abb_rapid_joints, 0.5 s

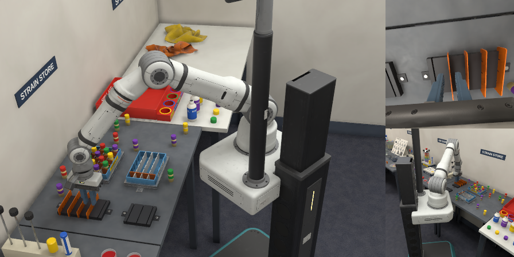R joints -65 54 83 0 43 -61, 329 565 59, 0 0 -100, 82 58 0, 20. Torso joints 532. Base. Camera -846 1051 1190, 63 -52 -57, -66 -75 -4
MoveAbsJ [-64.6,53.8,83.3,-0.2,42.6,-60.5], vmax, fine, tool0;
g_MoveTo 19.9;
Set_torso [532.1];
Set_base [0.0,0.0,0.0];

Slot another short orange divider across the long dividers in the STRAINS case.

MoveAbsJ [-64.8,54.6,82.9,-0.4,42.0,-61.0], vmax, fine, tool0;
